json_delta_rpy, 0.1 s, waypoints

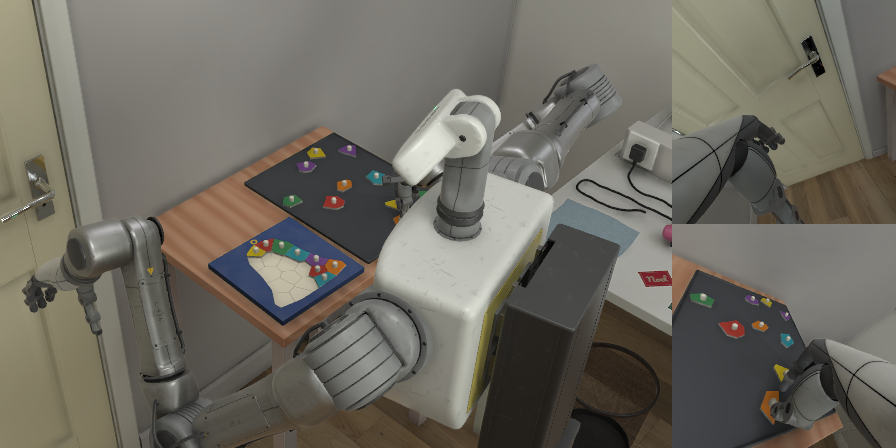R 388 -544 47, 0 1 -100, 64 -77 0, 9, tips 16 32 135, 17 68 136, 7 47 80, -11 43 71. L 635 225 225, 0 0 -100, -100 0 0, 104, tips 9 10 133, 25 -112 135, 6 -113 135, -11 -113 131. Base. Camera -297 971 1341, 38 -68 -63, -86 -51 3

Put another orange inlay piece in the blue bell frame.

{"right": {"position": {"x": -0.1, "y": -1.0, "z": -4.7}, "rotation": {"roll": -0.3, "pitch": 0.1, "yaw": 0.0}, "thumb": {"thumb_x": -0.4, "thumb_y": -0.1, "thumb_z": 0.0}, "index": {"index_x": -0.6, "index_y": 0.5, "index_z": 0.0}, "middle": {"middle_x": -0.1, "middle_y": 0.0, "middle_z": 0.1}, "ring": {"ring_x": 0.0, "ring_y": 0.0, "ring_z": 0.1}}, "left": {"position": {"x": 0.4, "y": 0.4, "z": -0.2}, "rotation": {"roll": 0.0, "pitch": -0.1, "yaw": 0.0}}, "base": {"forward": -0.1, "left": -0.5, "turn_left": 0.1}}
